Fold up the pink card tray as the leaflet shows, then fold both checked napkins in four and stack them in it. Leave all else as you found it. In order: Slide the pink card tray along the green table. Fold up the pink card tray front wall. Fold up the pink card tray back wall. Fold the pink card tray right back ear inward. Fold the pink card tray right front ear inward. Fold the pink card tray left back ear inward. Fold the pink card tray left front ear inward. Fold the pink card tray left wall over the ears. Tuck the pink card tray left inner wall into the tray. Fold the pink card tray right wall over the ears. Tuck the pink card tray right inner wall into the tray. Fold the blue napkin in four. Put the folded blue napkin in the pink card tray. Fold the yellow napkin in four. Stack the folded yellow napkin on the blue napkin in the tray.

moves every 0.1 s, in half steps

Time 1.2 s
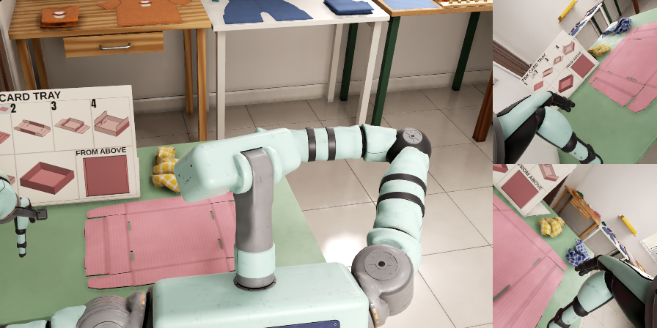C534 R509703530500600499484501599081t513490603i518589604m503590605e590656501 L397692471500600499516499401081t513510603i518411604m503411605e380685387

L509492493 B511509500
hold
hold
hold
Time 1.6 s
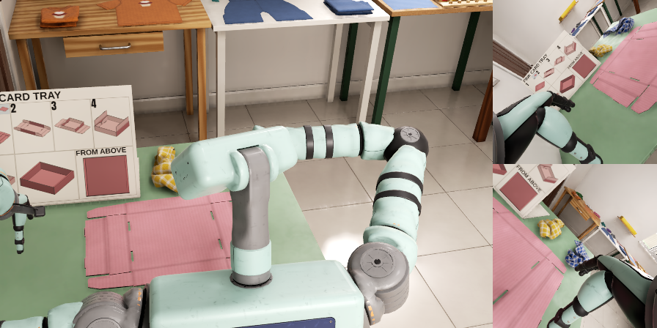C534 R509702530500600500484500599081t513490603i518589604m503590605e588656503 L397691472500600500516500401081t513510603i518411604m503411605e377685390

hold
R496500503
Rm500498500
Ri498500500m500483498
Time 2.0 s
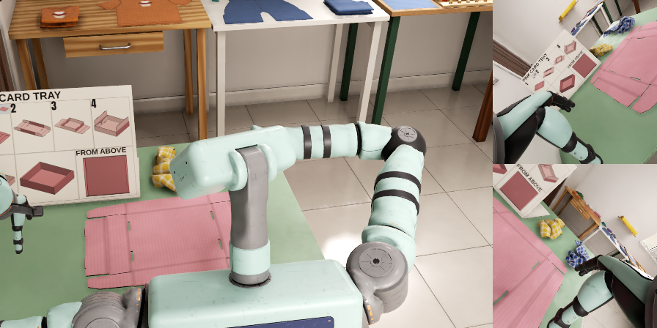C534 R508703531500600500484500599081t513490603i518589604m503588605e587656503 L396691472500600500516500401081t513510603i518411604m503411605e377685390

Ri496500500m500460486 L505494495
Ri496500500m501453466
Ri497500500m502467462
Rm501487472
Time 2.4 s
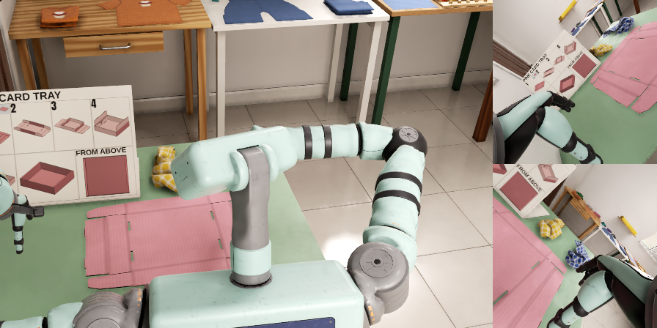C534 R508703531500600500484500599061t513490603i513589604m505538570e587656503 L396691472500600500516500401081t513510603i518411604m503411605e377685390

Rm501497488
hold
Rt500501500i500499500m500500499 L504496499t500499500i500501500m500501500
R496502486t500506501i500494501 L518506514500508500500t500494501i500506501m500507500
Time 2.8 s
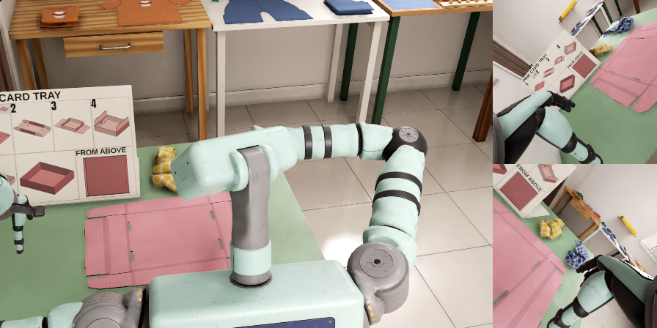C534 R508703530500600500484500599059t513490603i513588604m505537563e587656503 L397692473500600500516500401081t513509604i518412605m503411605e377685390

R488510471502498502500t500509499i500489497 L539520535500520500500t500489501i500511501m500512500
R483516466504498501500t500512494i500485489 L549526546500526500500t500485501i500514501m500512500
R483516464504498501500t500513488i500487487 L551528547502526500500t500487500i500512500m500512500
R483516462504498501500t500511488i500490490 L553528549502526500500t500489500i500511500m500512500
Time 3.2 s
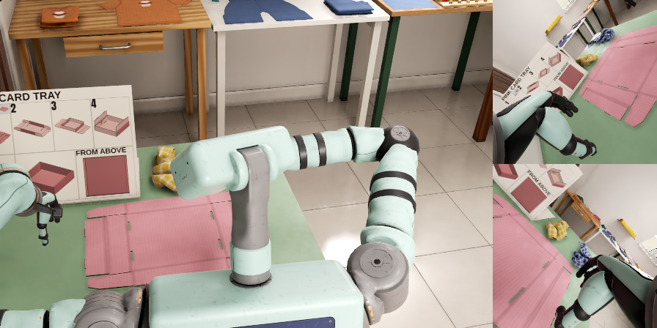C534 R504707523499600503482497598034t513506596i513569593m505537563e584656504 L407698483500600499497499400054t513494605i518428606m503427605e376681396

R483516462504498501500t501511492i500497496 L553526547502528500500t500494500i500510500m500512500
R483514464504498501500t500504496i500497499 L553526547502528500500t500492500i500503500m500502500
R483514464502496500500t500502499i500497500 L553528549502528500500t500501500i500501500m500501500
R483516462502496500500t499501500i500499500 L551528549502528500500t500496500i500502500m500502500
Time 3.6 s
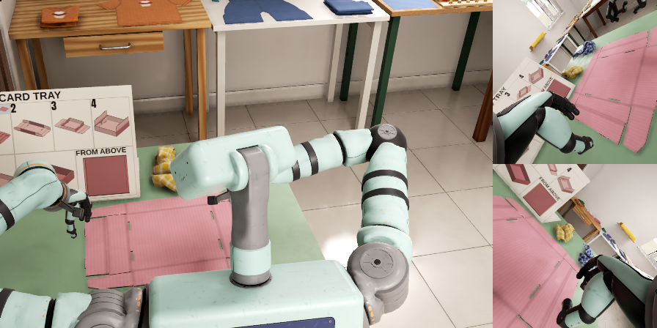C534 R500710516499600505480494598026t513512591i513565591m505537563e578656506 L417704493499600499478499402042t513488605i518434606m503433605e376669406

R483516464504498501500t500506499i501495499m500500498 L551528547502526500500t501490498i500510498m500506499
R483516464504498501500t500502500i500499500m501500500 L549528548502526498500t500500499i500501500m500501500
R483514462504498501500t501503499i501496499m500500499 L549526548502526498500t499500500i500499500m500501500
R483514462504498501500t500499500i499501500m500500501e464488499 L551526547504526499500t499503501
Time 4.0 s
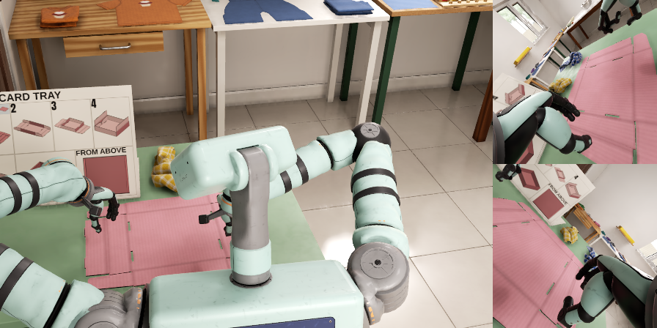C534 R495715507498600509479490597020t513516590i514562591m505537562e570656507 L429712505499600499457498410036t513485604i518437605m503436605e385648420

R483516464502496502500i500501500e461482493 L551528547504528499500
R481516462502496502500 L551528549502528500500
R481516462504498501500 L551530549502526500500
R488520469e452478488 L551532545502526498500
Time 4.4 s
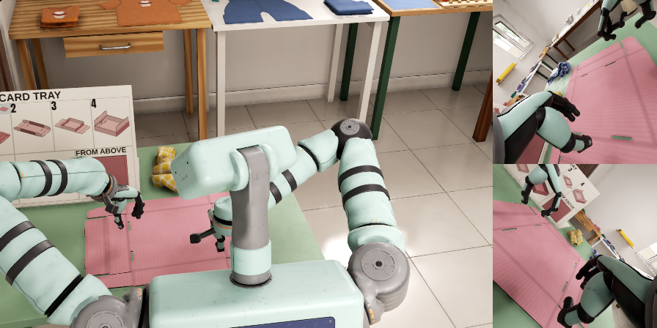C534 R490720500497599512477488596022t513515590i514563591m505537563e560653505 L440719516499600499439498421037t512485605i518436605m504436605e394644438

R492530475e458476488 L546538538502524498500
R497534478502500500500e462494491 L536550525504518497500e509520537
R497534478e463500493 L526562511504512499500e510538545
R500522484502498502500e475500495 L516548502502508500500e504532530
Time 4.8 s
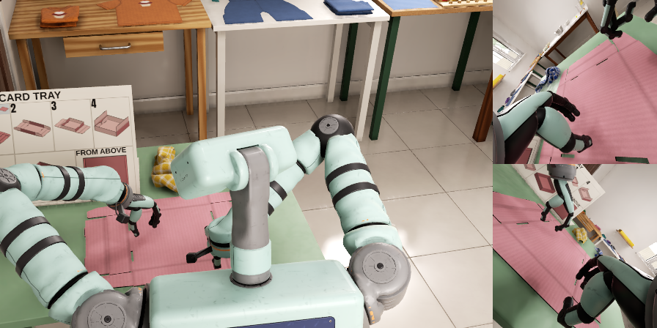C534 R489728495497599513477486596022t513515590i514563591m505537563e550650503 L447732521500600500430500429037t512485605i518436605m504436605e398650450

R501508494 L508520499
R502498498500500500500
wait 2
L502496498
hold
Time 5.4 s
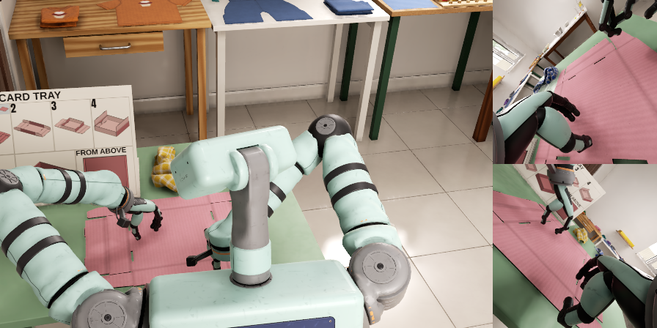C534 R489728495497599514476486596022t513515590i514563591m505537563e548650502 L447733521500600500429500429037t512485605i518436605m504436605e398652451

R504496497 L503492495
hold
hold
hold
L502498500
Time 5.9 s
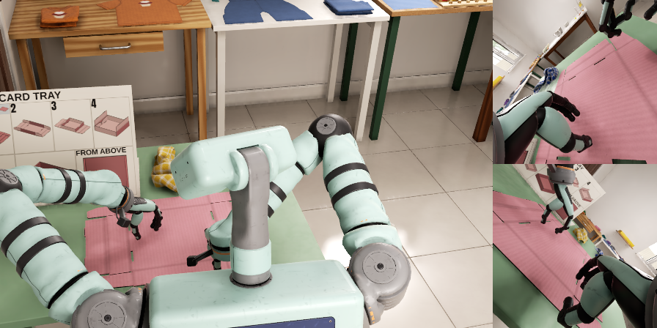C534 R489728495497599514476486596022t513515590i514563591m505537563e548649502 L447732521500600500429500429037t512485605i518436605m504436605e398652451

L502506500
L502510498
hold
hold
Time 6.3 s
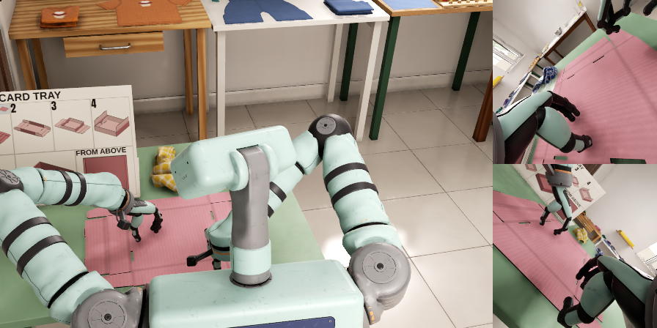C534 R489728495497599514476486596022t513515590i514563591m505537563e548649502 L447734521500600500429500430037t512485605i518436605m504436605e398652451

L504498497
L504500497
L502502498
hold
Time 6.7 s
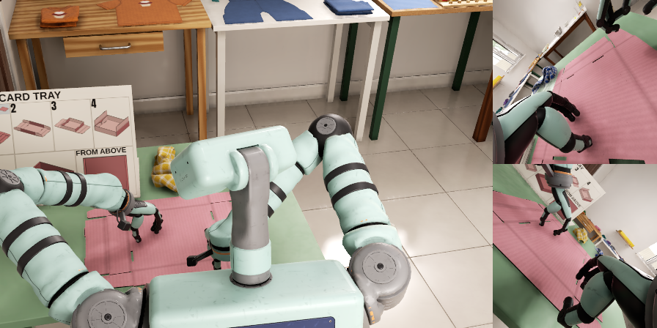C534 R489728495497599514476486596022t513515590i514563591m505537563e548649502 L447735521500600500429500429037t512485605i518436605m504436605e398653452

L502500498
L504500497
L504500497
L502500498
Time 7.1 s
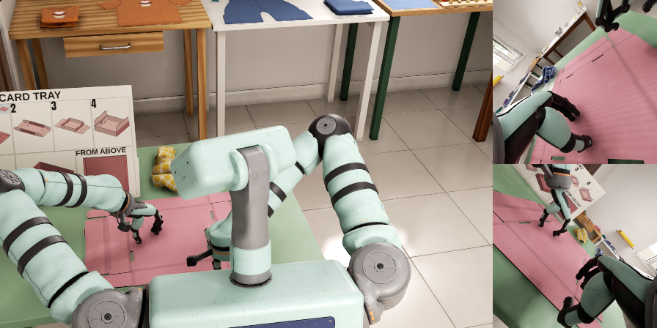C534 R489728495497599514476486596022t513515590i514563591m505537563e548649502 L447736521500600500429500429037t512485605i518436605m504436605e399653452

L502500498
L502500498
hold
hold
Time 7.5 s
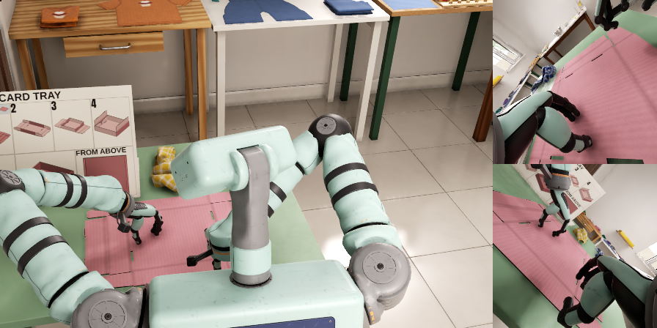C534 R489728495497599514476486596022t513515590i514563591m505537563e548649502 L447736521500600500429500429037t512485605i518436605m504436605e399653452

R500512500504500501500e485500496 L502500498
R500526502510500503500e466496489
R500532502513500504500e458498486 L502502498
R500530502513500504500e455498482 L502504498
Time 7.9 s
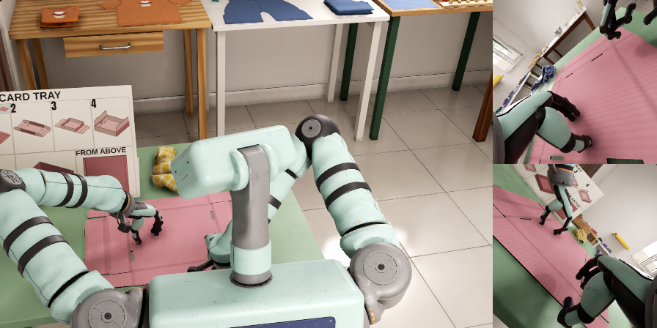C534 R488734496494598521477478595022t513515590i514563591m505537563e542649500 L447736521500600500429500429037t513485605i518436605m504436605e399653452

R500526500e466504489 Lt500499500
R502520500e481508495
Lt501500500
R502500500
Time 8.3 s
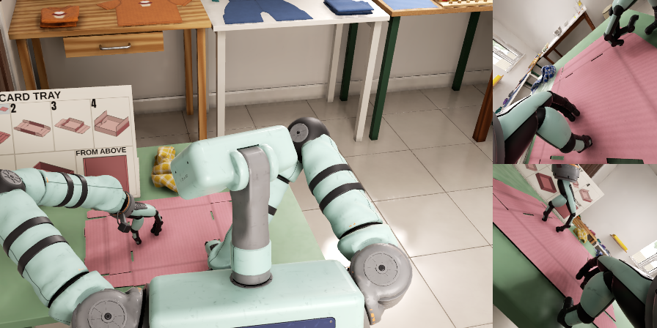C534 R488738496494597523477476594022t513515590i514563591m505537563e536649498 L447736521500600500429500429037t513485604i518436605m504437605e399653452

hold
hold
L502504498
Lm500499500
hold
R502498500
Lt501499500
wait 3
R502500500
hold
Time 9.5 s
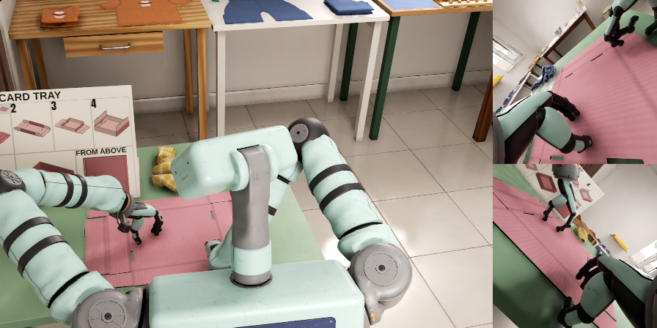C534 R489738496494597523477476594022t513515590i514563591m505537563e536649498 L447736521500600500429500429037t513485604i518436605m504436605e399653452

hold
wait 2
R502500498 Lt501498500
hold
R500500500
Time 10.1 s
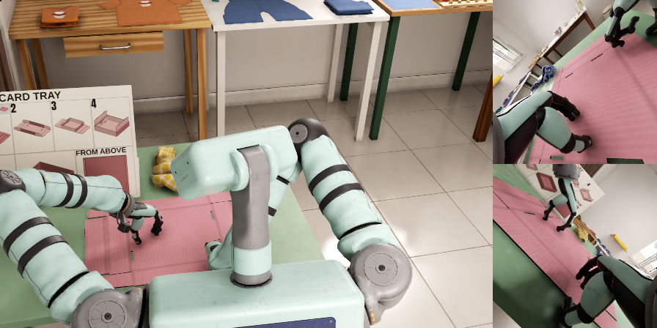C534 R489739496494597523477476594022t513515590i514563591m505537563e536649498 L447736521500600500429500429037t513485604i518436605m504436605e399653452

hold
hold
Lm500501500
R502500500
R502500502
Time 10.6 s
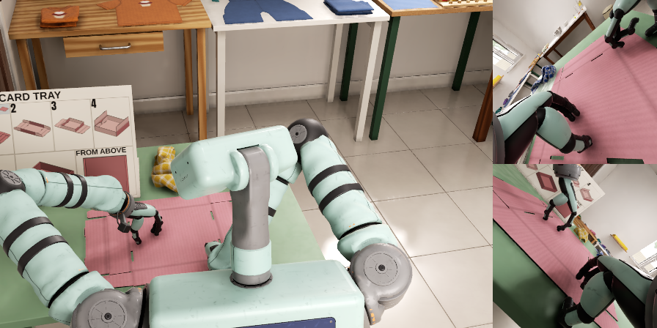C534 R488739496494597523477476594022t513515590i514563591m505537563e536650498 L447736521500600500429500429037t513485604i518436605m504437605e399653452

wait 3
R500498500 Lt500498501i499500501
Lm500499500
hold
R502500502
Lt501498500
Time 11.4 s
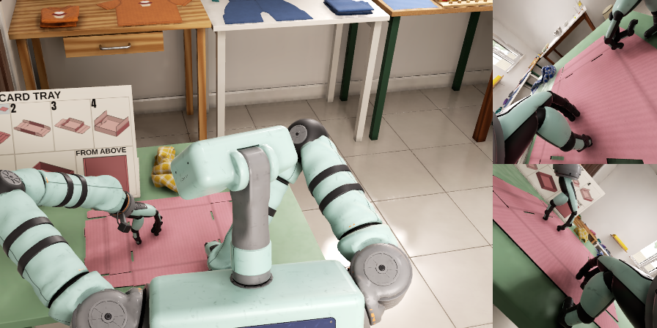C534 R488739497494597523477476594022t513515590i514563591m505537563e536650498 L447736521500600500429500429036t512485605i517437606m503436605e399653452

R500500502 Li500500499
Lt501498499
R500498502
R501498504t501500501 L502504498500500500500t501499499
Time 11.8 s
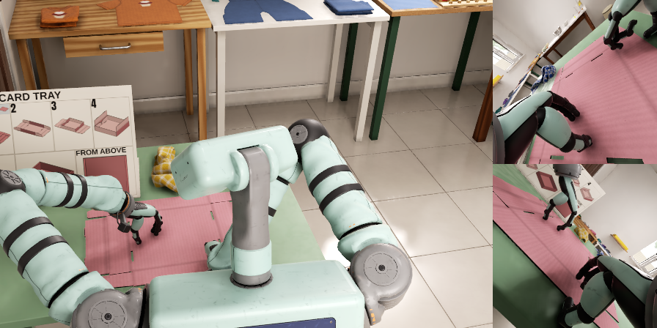C534 R488739497494597523477477594022t513515590i514563591m505537563e536650498 L447736521500600500429500429036t513485605i517437605m503436605e399653452

R501500504
L504504497
R502500502 Li501499500m500501500
hold
R501500504 Li501499501
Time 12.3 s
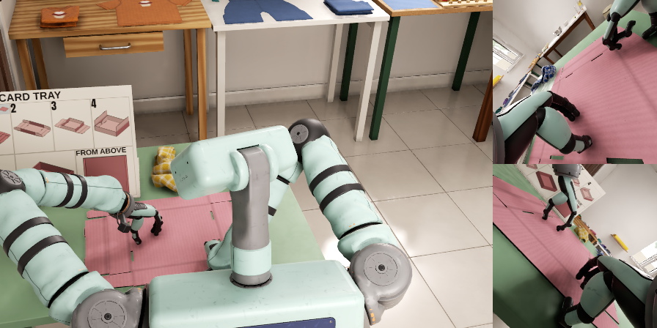C534 R488739498494597523477477594022t513515590i514563591m505537563e537650498 L447736521500600500429500429037t513485604i518437605m503436605e399653452

hold
Lt501498501m500500501
R501500504
Lt500500501
R501502506 Li500498500
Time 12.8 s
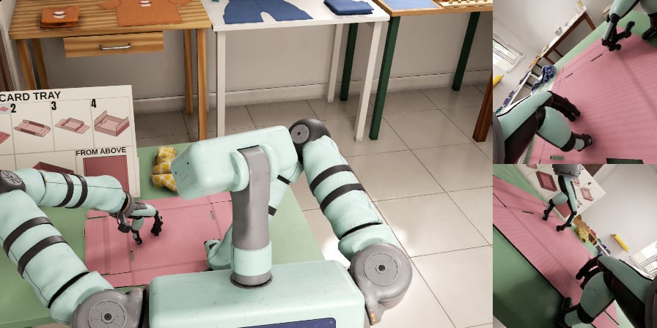C534 R488739498494597523477477594023t513514591i514563591m505537563e537650499 L447736521500600500429500429035t513484605i518437606m503436606e399653452

Lt500501500m500500499
hold
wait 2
R500498502 Lt501502500
R501498504e493494493 Lm500500501
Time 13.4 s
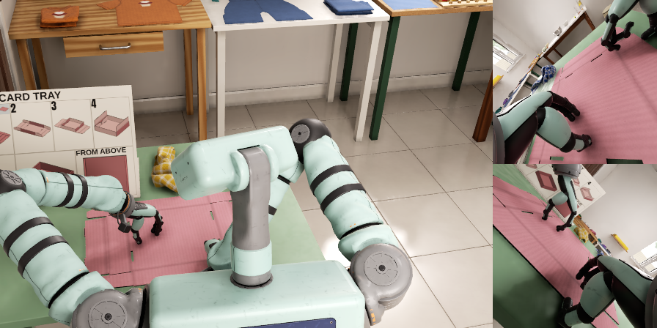C534 R488739498494597522477477594023t513514591i514563591m505537563e537650499 L447736521500600500429500429036t512484605i518436605m503436605e399653453

Re488486488 Li500499500
R500498502
R500496502t501501499e493490491 L502504498
R500494502e492486489
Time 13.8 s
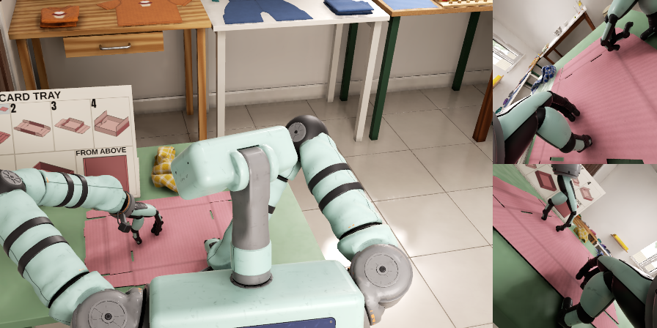C534 R488739499494597523477477594023t514514591i514563591m505537563e535647496 L447736521500600500429500429036t513485604i518436605m503437605e399653453

R500492502e495488491
Rt500502499e497492494
R500492500 Lt500502500
R502490500t499500500 Li500500499m500499500
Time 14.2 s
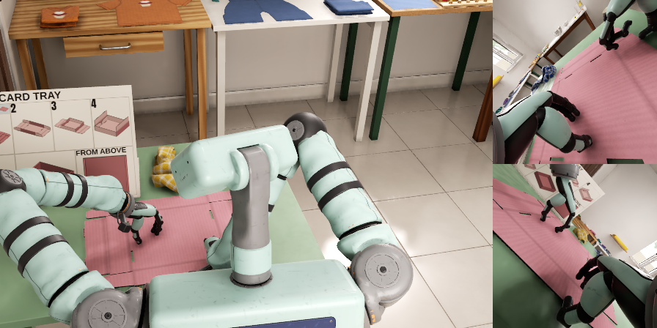C534 R488738499494597523477476594022t514516590i514563591m505537563e534644494 L447736521500600500429500429036t513485604i518436605m503437605e399653453

R502490500
R500492500
R500494500 Li500500501
R502496500
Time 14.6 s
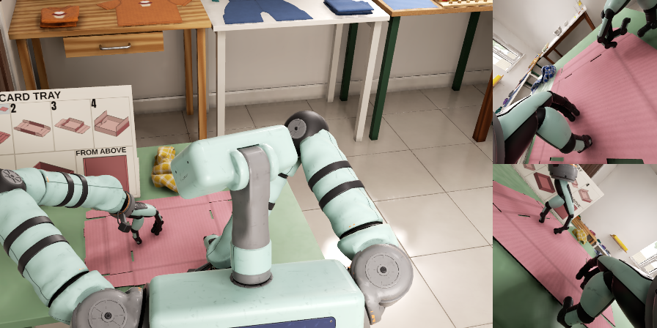C534 R488736499494597523477476594022t513515590i514563591m505537563e535643494 L447736521500600500429500429037t513485604i518436605m503436605e399653453

hold
hold
hold
Re510516513
Re519528524
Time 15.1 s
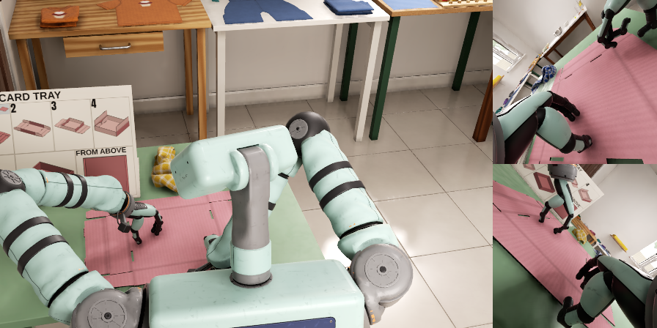C534 R488736499494597523477476594022t513515590i514563591m505537563e536644495 L447736521500600500429501429037t513485604i518436605m503436605e399653452

R498498498e515526520 Lt500507501i500495500m500494500
R491498495e497514505 L501498496t500515500i500488500m500487500
R484498490e485502494 L501494496t500522499i500480499m500480499
R484498488498500500500e482494488 L504492497500502500500t500525497i500478498m500482499
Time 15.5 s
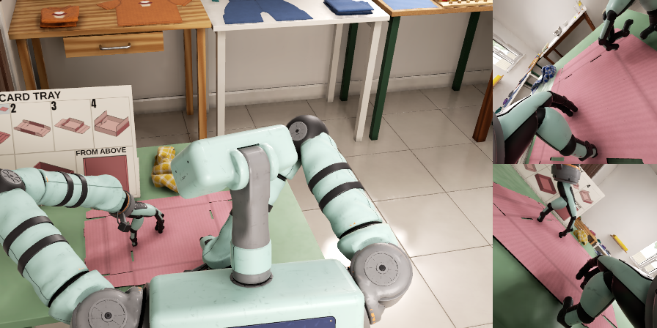C534 R485737498494597523477477595022t513515590i514563591m505537563e536647496 L447736521500600500429500430069t513502604i518421605m503420605e399653452

R484500488e483498490 L506492499t500511499i500489499m500490500
R484498490e483498490 L508492503500504500500t500502500i500498500m500497500
R484500488498498498500e482496488 L510496503t500496501
R484498490e487502494 L508498503500504502500e499516506
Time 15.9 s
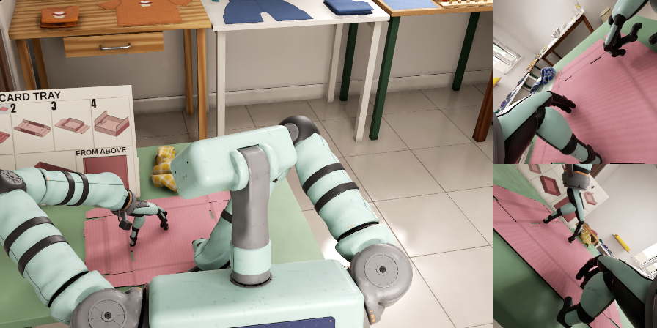C534 R481737496495598521476478595022t513515590i514563591m505537563e531646493 L449735522500600500427500431081t513507604i518414605m503414605e399654453

R484498490 L506496503e497520508
R483500490 L506498503500504500500
R483500490498500500500 L508498501
R483500492e497506505 L510498501500504500500e497520506
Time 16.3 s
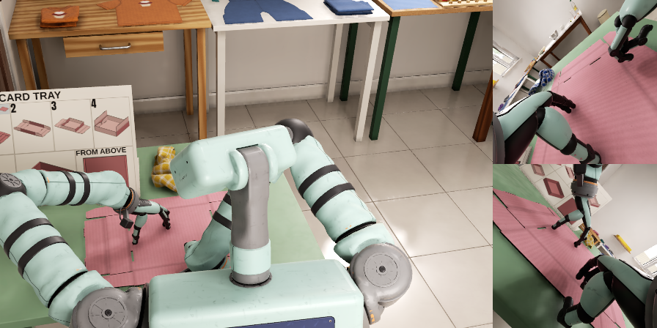C534 R477738494495598520476479595022t513515590i514563591m505537563e528647492 L450735523500600500425500434080t513506604i518414605m503414605e398656454

R483500494e495520507 L510498503500506500500e495526507
R483502494e495522509 L508498503e497522506
R483504494e495524509 L508500501500502500500e495526505
R487504496e495524507 L504500501502502500500
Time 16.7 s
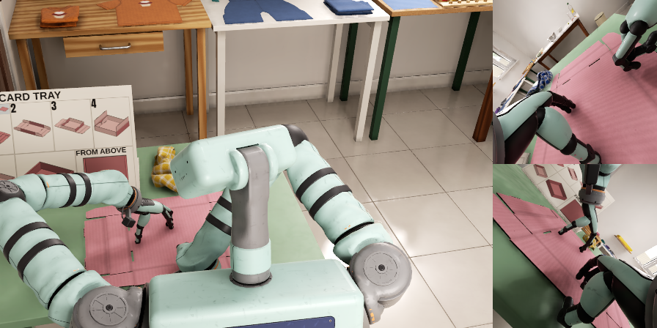C534 R473739493496598520476479595022t513515590i514563591m505537563e526651493 L451736524500600500423499436080t513506604i518414605m503414605e397661454

R491506495e497524508 L502504500
Re501512506
L504498497
hold
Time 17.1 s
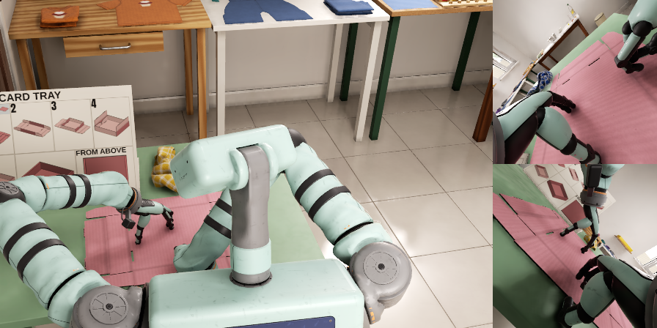C534 R472739493495598520476479595022t513515590i514563591m505537563e526653494 L451737524500600500423500436080t513506604i518414605m503414605e397661454

hold
R502498500 L502500498
L499504496
Lm500501501
Rt500499501
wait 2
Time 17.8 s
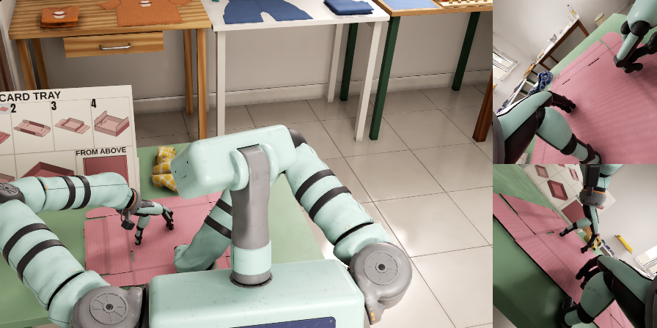C534 R472739493495598520476479595022t513515590i514563591m505537563e526653494 L451737524501600501423501436080t513506604i518414605m503413605e397662454

L502496498t500501500m501502501
L501494496m501503501
L492494487
L483496478m500502501e492494489
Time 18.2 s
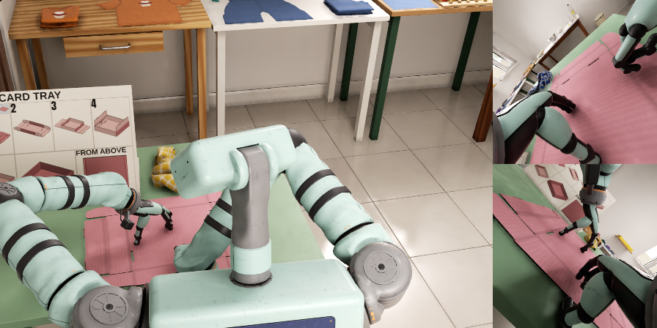C534 R472739493495598520476480595023t513515590i514563591m505537563e526653494 L450736523500600500423500436080t513507604i518414605m504415606e396661453

L488502484e499492496
L497506492m499500500e505498505
hold
hold
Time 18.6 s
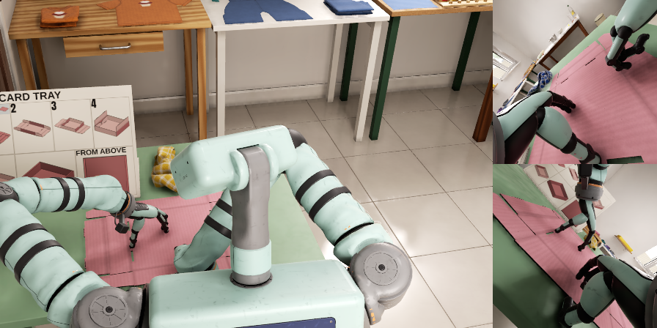C534 R472739493495598520476479595022t513515591i514563591m505537563e526653494 L449737521501600501423501436081t512507604i518414605m503414605e395659452

Lt500499500
hold
L502506498
L502510498m500503500
L502514498
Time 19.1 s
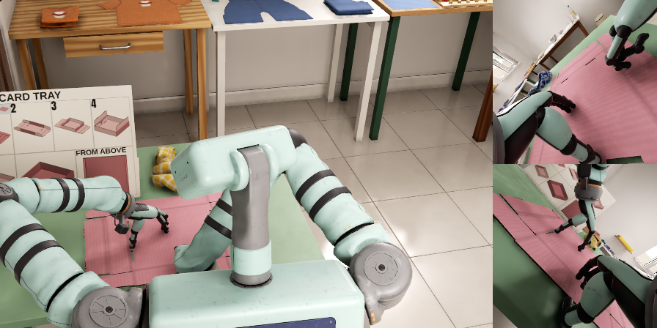C534 R472739493495598520476479595022t513515591i514563591m505537563e526653494 L449737521501600502423502436081t512507604i518414605m503414605e395660452

Lm500503501
L500514498
Lt501498501
Lm500503502
hold
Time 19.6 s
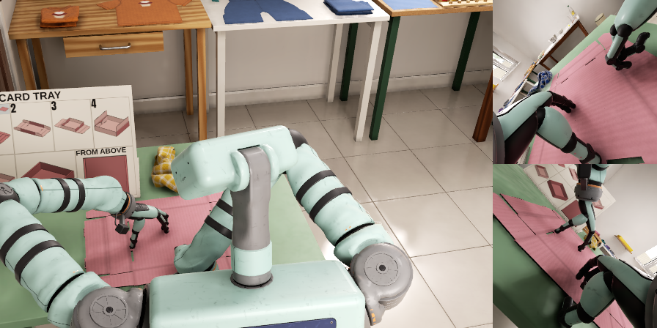C534 R472739493495598520476479595022t513515591i514563591m505537563e526653494 L449737521501600502423502436081t513507604i518414605m503414604e395660452

Rt501498500 Lm500503503
Lt501498500
hold
Lt500498500m500504502
hold
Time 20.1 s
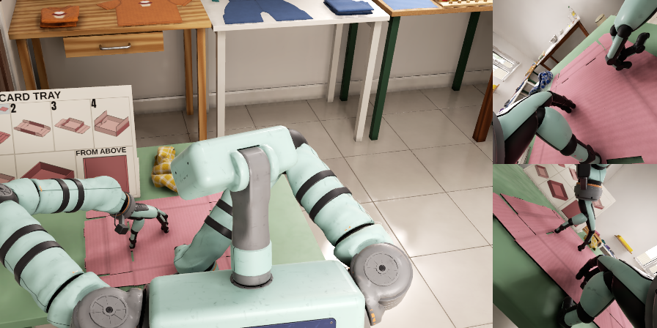C534 R472739493495598520476479595023t514515590i514563591m505537563e526653494 L449737521501600502423502436081t513508604i518414605m504414605e395660452

Rt500499501 Lt500497501
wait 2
R501498504t500499500 Lt501496500
R499498508
R499500508 Lt501495500
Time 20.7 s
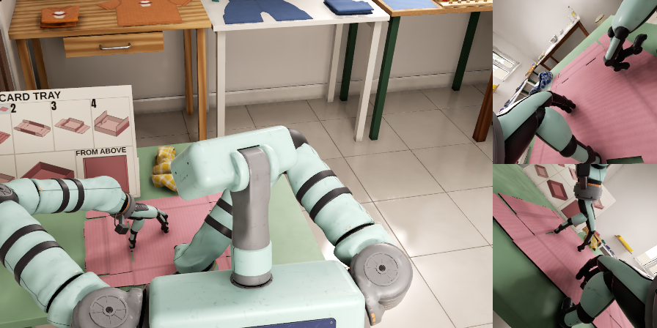C534 R471739494495598520476479595024t514514590i514563591m505537563e526653494 L448737521501600502423502436081t513507603i518414605m504414605e395660452

R499500508
R499498508 Lt500495501m500505502
Rt500501500
Lt500496501
Lm500506502
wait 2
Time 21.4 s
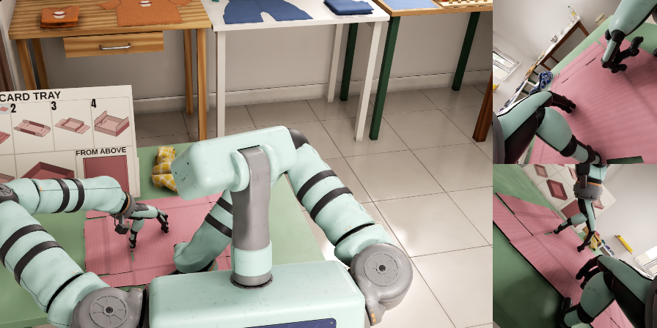C534 R471739495495598520476479595023t514514591i514563591m505537563e527654495 L449737521501600502423502436080t513506604i518414605m504414605e395660452

Rt501502500
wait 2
R501500504 Lm499506501
hold
R499500506
L500516498
R499498504t501503499 Lm500506502
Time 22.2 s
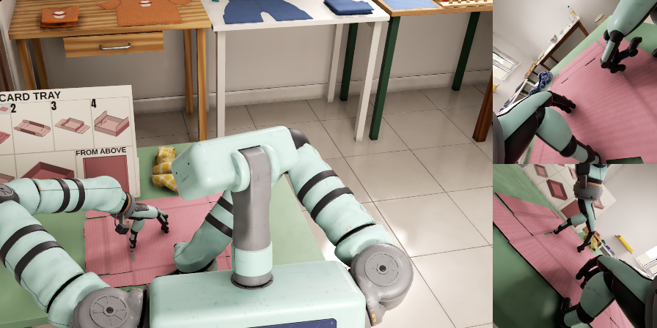C534 R471739495495598520476479595024t514513591i514563591m505537563e527654495 L449737521501600502423502436080t512506604i518414605m503414605e395660452

hold
R499496504t501504499
Lm501507502
R501494504
R501494504t502505498
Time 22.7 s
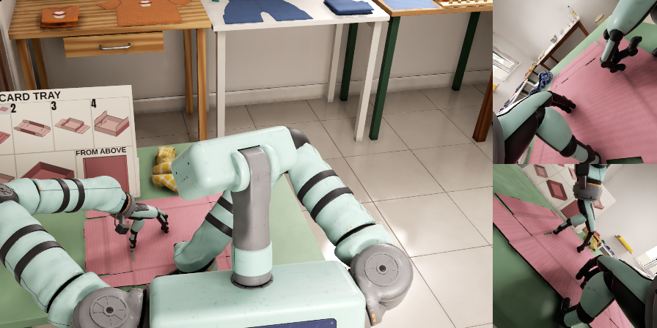C534 R471739495495598520476479595024t515513591i514563591m505537563e527653495 L449737521501600502423502436080t513506604i518414605m503414605e395660452

R499492504
R499492504
R499492504
R499492504t502506497 Lt501496501
